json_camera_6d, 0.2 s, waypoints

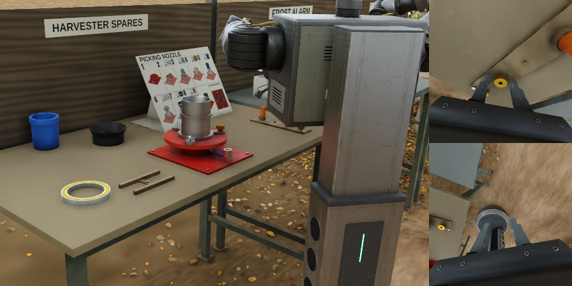R 616 -211 1885, -4 98 17, 100 5 -5, 42. L 285 -91 1927, 27 92 28, 11 -32 94, 42. Base. Camera 565, 3 -95 -33
{"right": {"position": [0.616, -0.211, 1.885], "rotation": [0.056, -0.166, 0.984, 0.998, 0.051, -0.048], "gripper": 0.042}, "left": {"position": [0.285, -0.091, 1.927], "rotation": [-0.955, 0.227, 0.190, 0.110, -0.324, 0.940], "gripper": 0.042}, "base": [0.000, 0.000, 0.000]}

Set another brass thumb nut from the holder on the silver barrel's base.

{"right": {"position": [0.616, -0.211, 1.885], "rotation": [0.056, -0.166, 0.984, 0.998, 0.051, -0.048], "gripper": 0.042}, "left": {"position": [0.285, -0.086, 1.929], "rotation": [-0.955, 0.226, 0.190, 0.110, -0.325, 0.939], "gripper": 0.042}, "base": [0.000, 0.000, 0.000]}
